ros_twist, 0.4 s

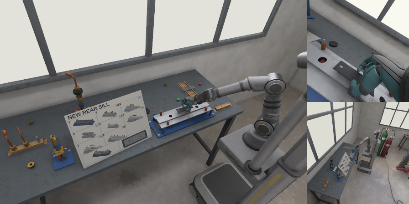R 423 295 98, 1 29 -96, 100 -2 1, 18, tips 13 16 92, 15 55 92, 5 38 53. Base. Camera -245 948 960, 63 -39 -67, -47 -88 7

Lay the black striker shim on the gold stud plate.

twist: {linear: {x: 0.000, y: 0.001, z: -0.024}, angular: {x: 0.01, y: 0.00, z: 0.01}}
gripper: {position: 0.003}
thumb: {thumb_x: 0.000, thumb_y: 0.000, thumb_z: 0.000}
index: {index_x: 0.000, index_y: 0.000, index_z: 0.000}
middle: {middle_x: 0.000, middle_y: 0.000, middle_z: 0.000}
cmd_vel: {linear: {x: 0.000, y: 0.000}, angular: {z: 0.000}}
